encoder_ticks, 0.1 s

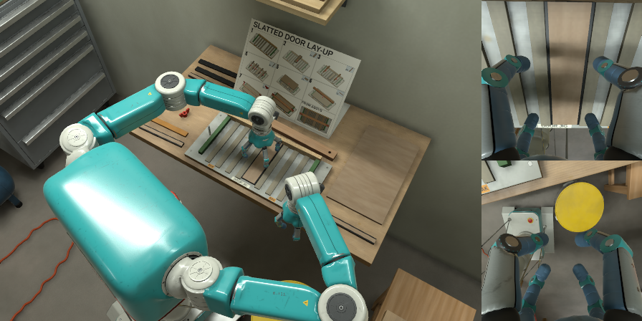R joints 90 84 -68 128 -73 90 19, 364 -290 937, 0 0 -100, -70 -71 1, 46, tips 0 -29 123, 29 0 123, 0 29 123, -29 0 123. L joints 96 18 -73 67 -89 91 37, 509 -12 867, 1 0 -100, 86 -51 1, 94, tips 0 54 123, 54 0 123, 0 -54 123, -54 0 123. Torso joints 333. Base. Camera -52 -552 2005, 36 41 -84, 73 -69 -3
3068,2999,1270,3500,1218,3070,2264,46,0,-29,123,29,0,123,0,29,123,-29,0,123,3138,2255,1222,2806,1034,3079,2468,94,0,54,123,54,0,123,0,-54,123,-54,0,123,333,0,0,2048

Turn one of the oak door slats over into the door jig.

3068,2999,1270,3500,1218,3070,2264,46,0,-30,123,29,0,123,0,29,123,-29,0,123,3152,2259,1230,2803,1044,3093,2467,94,0,53,123,55,0,123,0,-54,123,-54,0,123,333,0,0,2048
